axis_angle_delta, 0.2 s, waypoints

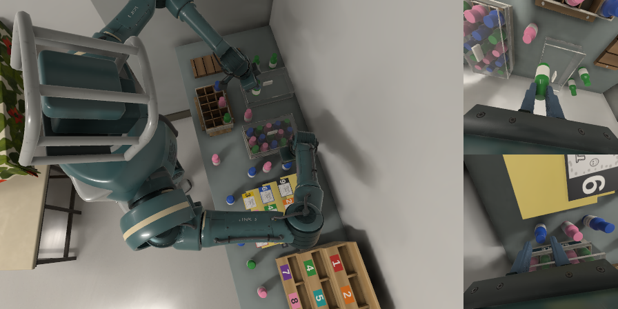R 493 -169 911, 0 0 -100, -98 20 0, 37. L 504 128 992, 44 -9 -90, 20 98 0, 19. Base. Camera 171 -325 1973, 12 25 -96, 89 -46 0

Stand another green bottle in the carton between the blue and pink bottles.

right position: -0.1 0.0 0.0
left position: -4.9 3.6 0.0; rotation: -0.48 0.87 0.04 0.7; gripper: 0.0
base: 0.0 0.0 0.0
